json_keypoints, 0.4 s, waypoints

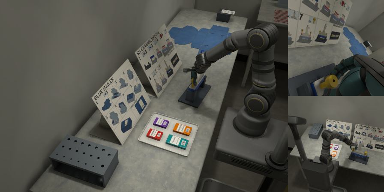R 378 -217 152, 0 -1 -100, 33 -95 1, 30, tips 12 18 104, 20 61 105, 5 60 105. Base. Camera 172 975 991, 30 -72 -63, -92 -39 2
{"arm": {"points": [377.9, -215.6, 271.6, 369.6, -192.9, 151.4, 385.9, -240.4, 151.8], "thumb": [12.4, 17.7, 104.3], "index": [19.5, 60.8, 105.0], "middle": [5.4, 60.1, 104.6]}, "base": [0.0, 0.0, 0.000]}

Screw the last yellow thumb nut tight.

{"arm": {"points": [377.8, -216.1, 271.0, 371.6, -198.3, 150.9, 383.9, -236.0, 151.2], "thumb": [13.0, 25.8, 103.4], "index": [19.6, 55.8, 104.6], "middle": [5.4, 56.3, 104.2]}, "base": [0.1, 0.2, 0.000]}
